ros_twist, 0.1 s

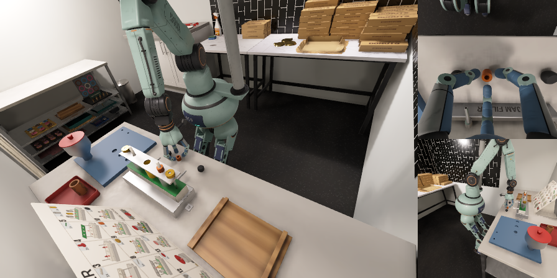R 308 141 832, 0 -1 -100, 45 89 -1, 31, tips 0 -24 146, 21 12 146, -20 12 146. Base. Camera 616 687 1397, -52 -56 -65, -62 77 -17

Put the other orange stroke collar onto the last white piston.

twist: {linear: {x: -0.005, y: -0.001, z: -0.045}, angular: {x: 0.00, y: 0.00, z: 0.00}}
gripper: {position: 0.031}
thumb: {thumb_x: 0.000, thumb_y: 0.000, thumb_z: 0.000}
index: {index_x: 0.000, index_y: 0.000, index_z: 0.000}
middle: {middle_x: 0.000, middle_y: 0.000, middle_z: 0.000}
cmd_vel: {linear: {x: 0.000, y: 0.000}, angular: {z: 0.00}}
